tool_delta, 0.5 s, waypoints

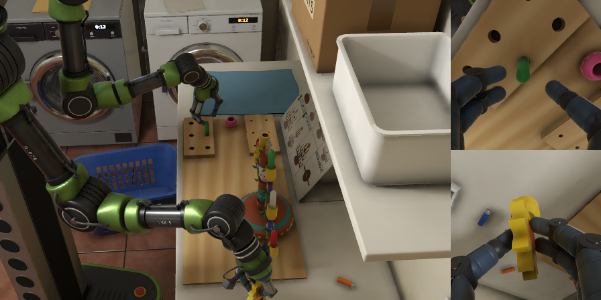R 72 1061 723, 11 99 11, -71 0 71, 11, tips 0 -15 146, 12 12 146, -12 14 146. L -67 1128 1465, 0 100 0, 76 0 64, 39, tips 0 28 145, 12 -27 147, -12 -27 146. Base. Camera 1233, 0 66 75, 100 0 0

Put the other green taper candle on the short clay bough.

R500500500500500500489t500520492i500483492m500481490 L500500536500500499489t500494499i500506499m500506499 B500500500
